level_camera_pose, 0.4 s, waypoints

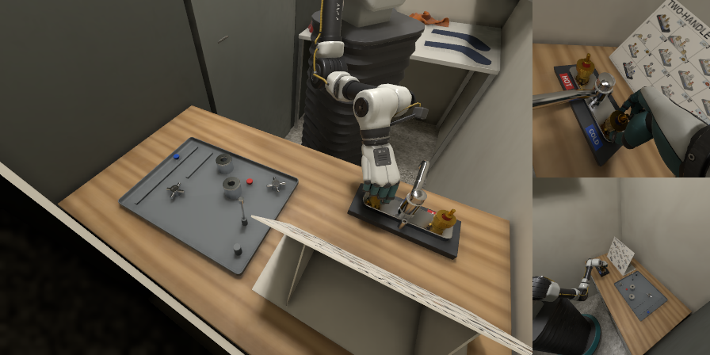R 272 514 375, 12 99 0, 4 0 -100, 25, tips 14 18 125, 15 72 126, 6 44 70, -10 40 63, -22 40 57. Base. Camera 589, -3 76 65, 100 4 0
R568628344512599500504500400025t500500500i500500500m500500500r500500500l500500500 B500500500

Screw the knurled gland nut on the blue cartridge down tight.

R568628344512599501504500400023t483503500i518497500
